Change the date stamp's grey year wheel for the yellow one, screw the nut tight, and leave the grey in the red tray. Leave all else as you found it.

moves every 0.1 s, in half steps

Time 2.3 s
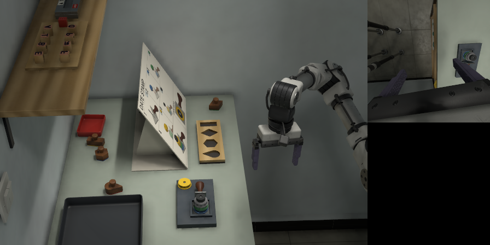C537 R553782576495600493403494477110e600757651

R500500500500500500460
R480510502501506501460
R448524506503516503460
R418536507504526504500
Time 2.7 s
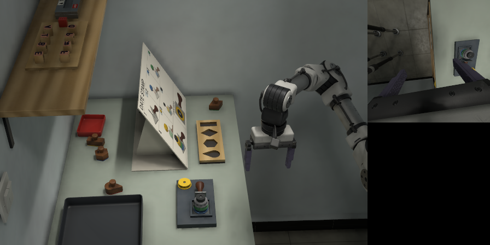C537 R545786577494600495401493485110e599757650

R401542510506532509500
R392544509506536509500
R391546511503536506500
R395548509500534500500e448500469
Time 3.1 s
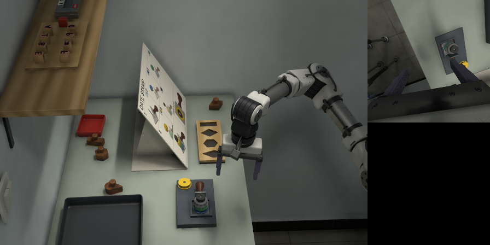C537 R523796579490600500401491510090e589756645

R401546510499532493460
R409540507497530491467
R419536506497528491500
R431532506499524493500
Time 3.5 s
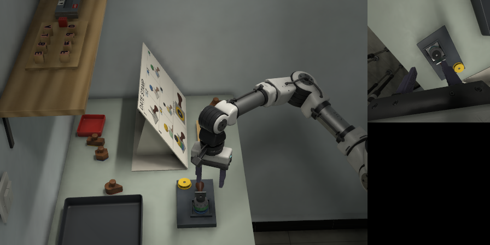C537 R505804581498600500405498531052e577758638

R443526505500520494500
R462518504501512496500
hold
hold
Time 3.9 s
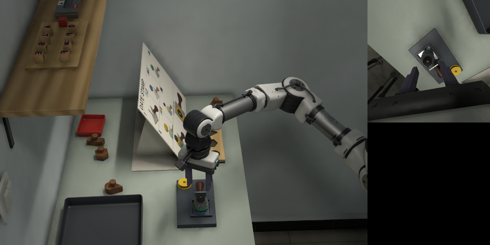C537 R498807582501600500408500538050e570761634

hold
hold
R503528500499500501488e504506507
R506556500e504520513
